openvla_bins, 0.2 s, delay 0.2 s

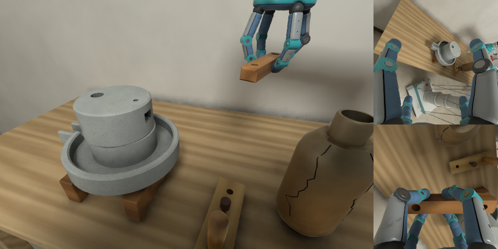R 141 -107 305, 0 85 53, -100 5 -8, 30, tips 0 -21 122, 22 0 122, 0 22 122, -23 0 122. L -573 -143 6, 52 16 84, 32 -95 -3, 126, tips 0 73 123, 73 0 123, 0 -73 123, -73 0 123. Base. Head -18 32. Camera 337, 0 -85 -53

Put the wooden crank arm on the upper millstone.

117 138 125 128 153 145 31 128 128 128 128 128 128 128 128 128 128 128 128 128 128 128 128 128 128 255 128 128 128 128 128 128 128 128 128 128 128 128 128 128 128 128 128
